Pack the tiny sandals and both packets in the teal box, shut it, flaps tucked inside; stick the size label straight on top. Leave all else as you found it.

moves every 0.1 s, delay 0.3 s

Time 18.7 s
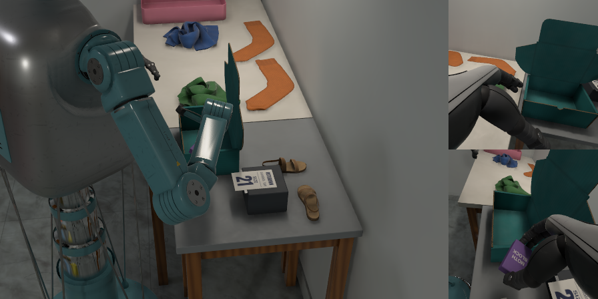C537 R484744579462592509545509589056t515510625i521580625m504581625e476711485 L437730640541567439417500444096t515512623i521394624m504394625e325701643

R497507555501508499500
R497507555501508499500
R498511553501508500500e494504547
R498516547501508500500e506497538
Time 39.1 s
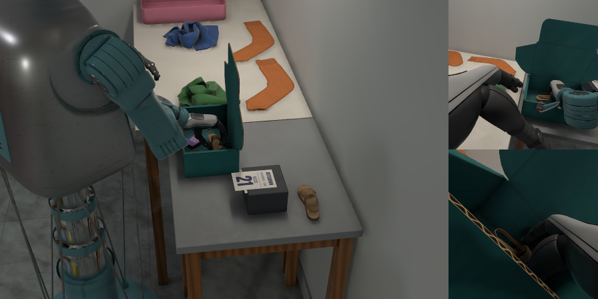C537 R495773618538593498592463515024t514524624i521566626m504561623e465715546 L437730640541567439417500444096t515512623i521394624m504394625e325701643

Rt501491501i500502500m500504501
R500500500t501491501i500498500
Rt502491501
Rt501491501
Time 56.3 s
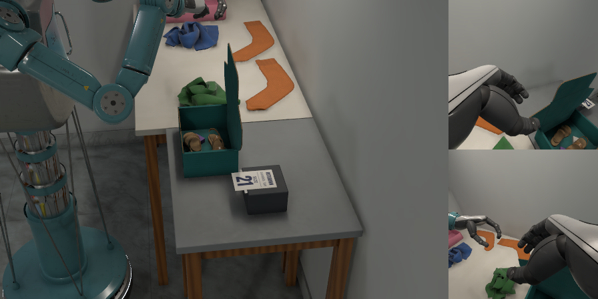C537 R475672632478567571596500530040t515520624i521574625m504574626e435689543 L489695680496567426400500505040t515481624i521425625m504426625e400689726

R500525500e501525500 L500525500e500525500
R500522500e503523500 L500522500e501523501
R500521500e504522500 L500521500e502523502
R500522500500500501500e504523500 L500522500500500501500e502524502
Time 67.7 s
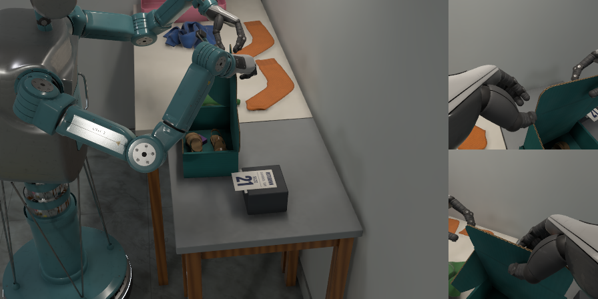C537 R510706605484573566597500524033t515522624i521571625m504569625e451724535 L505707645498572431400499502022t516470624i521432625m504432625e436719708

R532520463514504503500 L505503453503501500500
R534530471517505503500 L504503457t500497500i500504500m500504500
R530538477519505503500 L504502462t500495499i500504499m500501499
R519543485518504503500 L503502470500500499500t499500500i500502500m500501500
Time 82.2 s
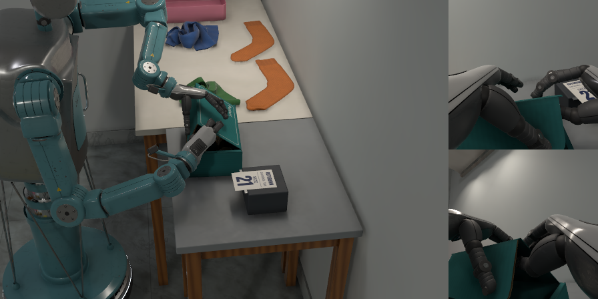C537 R490741595517522596572431503002t513540623i520555624m503558622e398770544 L489742601541577452409529469096t516513623i521394624m504394625e445694686

R497505500499500500500e496499492 L501500501497502485500e495527506
R497506500e496500496 L500502501497502489500t499493502
R496507500500500500500e495501499 L500503501497501493500e496518504
R496508500500500499500 L499504501498500496500e495518504
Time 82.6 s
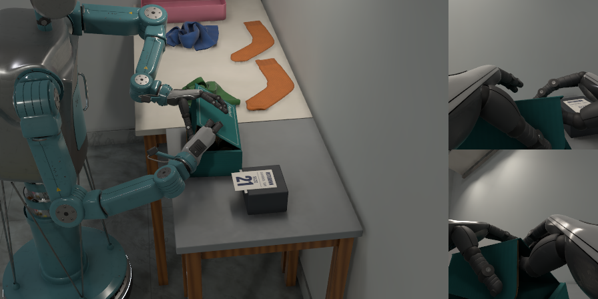C537 R489741595518522596571429503002t513540623i520555624m503558622e397770542 L489741601559560446420551469096t516513623i521394624m504394625e443709690

R496508501 L499505501498500497500e495517504
R496509500499500499500 L498505500e496514503
R495510500 L497506500e497511502
R495511500500500499500 L497504500500500499500e497509501
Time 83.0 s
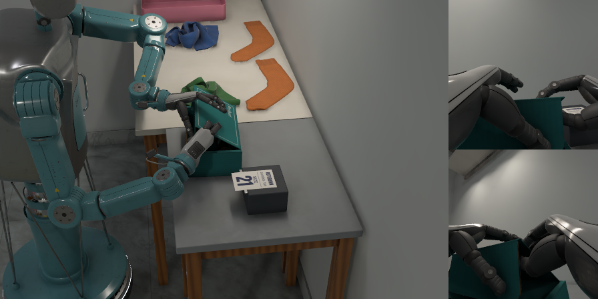C537 R488742595518521596569428502002t513540623i520555624m503559622e396770543 L489742601563554443424557469096t515512623i521394624m504394625e442715691

R495511500e494500498 L496501501e498505501
R496510501499500500500e495499493 L492493501e500499501
R497509501499499500500m502485493e496499493 L490483501e502493502
R497508501e497500496 L492471503t501496501e504486504
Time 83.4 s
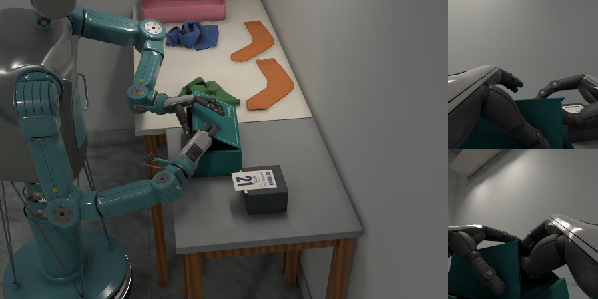C537 R487745594519520596566425502003t513540623i520555624m503560623e394770544 L487744601563552442424557469096t515511623i521394624m504394625e440720692

R498507501 L496464506e504481507
R499506501499500501500 L499466508t500503499e503481509
R499505501 L502471508t500505499e501483510
L504479508e500487509
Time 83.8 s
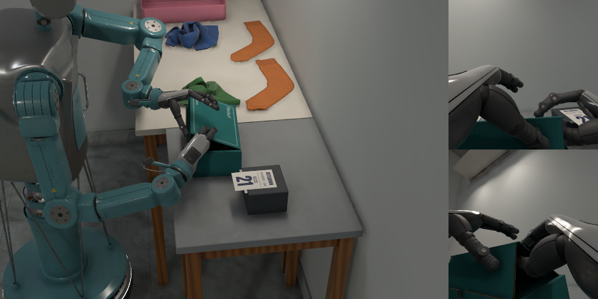C537 R486747594519520596565424502003t513540623i520555623m503561623e393770543 L483736602564552443425558468096t515507624i521394624m504394625e442715694

L503486506
L502493504
hold
hold
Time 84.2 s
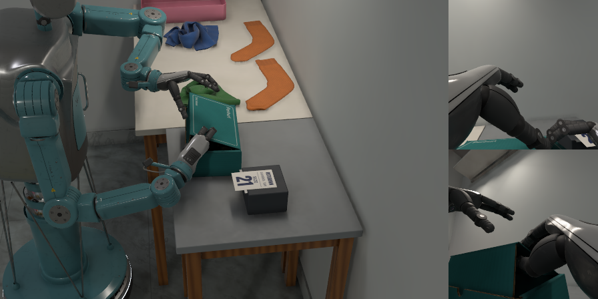C537 R486747594520520596565424502003t513540623i520555623m503561623e393770543 L484725605564552443425558469096t515512623i521394624m504394625e442709697

hold
L512505506503502502500
L524511512506504505500
L528516515506504507500e496490519
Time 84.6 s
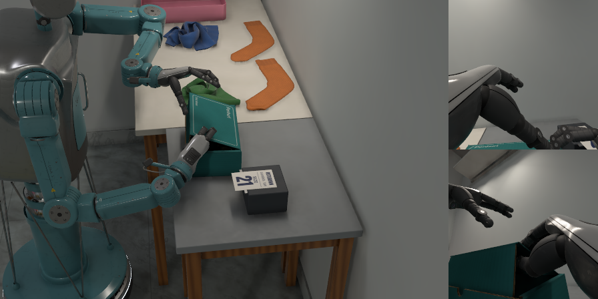C537 R486747594520520596565424502003t513540623i520555623m503561623e393770543 L484724606564552443425558469096t515512623i521394624m504394625e442709698

L524519513506504507500e497492514
L513519508504503505500e497499509
Rt509517493i500495498m501488494 L502517503501501504500e498505503
Rt503506498i500498499m500496498 L498513500500500503500e499505499
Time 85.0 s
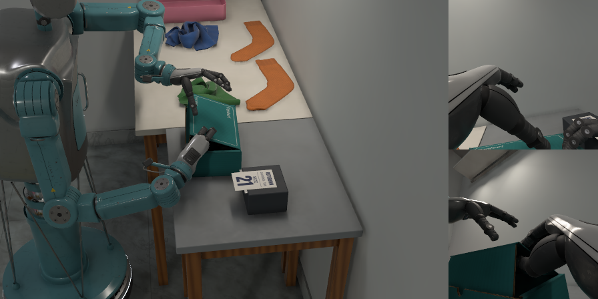C537 R486747594520520596565424502003t513540623i520555623m503561623e393770543 L493729611557560444419554476096t515512623i521394624m504394625e441707703

Rt500499500i500501500m500501500 L499509500500500503500
Ri500502500 L499506500
R500501498t501499500i500503501m500503501
R501499487t501499499i500503500m500503500 Lt499502499
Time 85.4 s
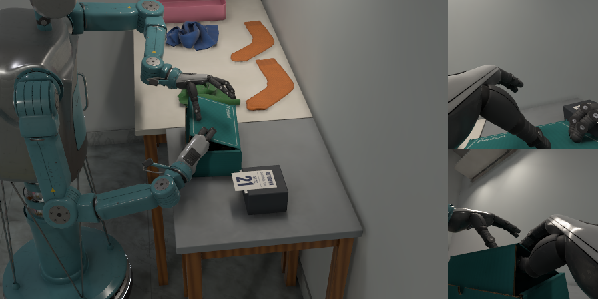C537 R486748595519520596565424503005t512538623i520555623m504560622e393770543 L494736612552565444416549479096t516511623i521394624m504394625e440707705

R501498473t501498499m500503500 Lt498502499
R501498460t501500499m500501500 Lt498503499
R502499454t502497500i500503501m500502501 Lt497503499
R505503454497503499500t502494501i500505501 L499504500500500501500t497503499
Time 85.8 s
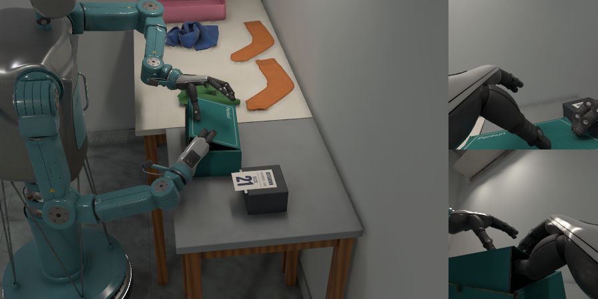C537 R486748589519521596566425503012t512534623i520558623m503564623e393769540 L494737612551565444415549479096t517511624i521394624m504394625e440708705

R510508457493507497500t502493501i500506501m500501501 L499508499500500503500
R516515464489511494500t501495501m501500501 L499513500500500505500t498503498
R522520470487513492500i501503501m501500501 L498515500500500507500
R522521476488513492500 L499517501500500507500e501501498
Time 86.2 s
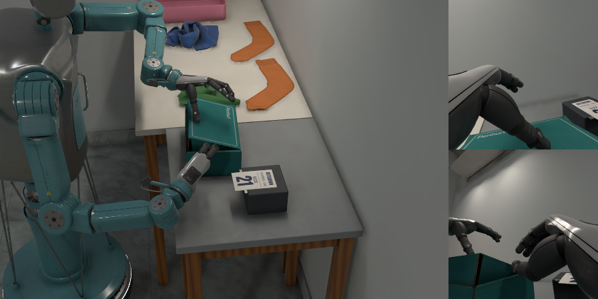C537 R488749572522523595565424503018t514531623i520562624m503566624e394768534 L494738612550566444415548479096t516511623i521394624m504394625e440708705

R519519481490512492500m500501501 L499516500500500507500t498502499e501502498
R514515486492510494500 L499516500500500507500t498504499e500504499
R509510490494507496500 L500516500500500507500e499504499
R504505494 L501514500500500506500e500503498
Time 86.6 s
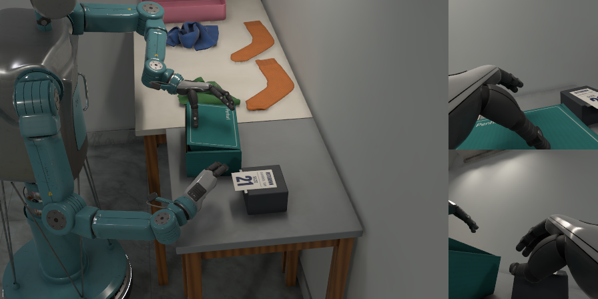C537 R497757559542535584557418506023t515527624i521566625m504566625e397767533 L493744612544570444410539479096t515513622i521394624m504394625e439709705

R502502498499501499500 L501511500500500505500t499500499e500502499
L500508500e500502499
R500499501 Lt500495501i500507501m500504500
L500492501500500500500t500489503i500509501m500506500
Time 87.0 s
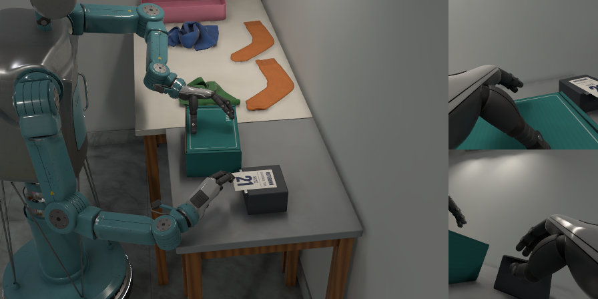C537 R500761555550538578553415507024t515527624i521566625m504567625e398767534 L493750612537574444407530479096t514516622i521394624m504394625e439711705

L503481504499500502500t500485503i500508501m500506500
L508480516497502509500i500506500m500506500e496478519
L511487530495503517500t501492500i500505500m500506500e490473530
L513493538493504521500t500495500i500505500m500506500e487473532
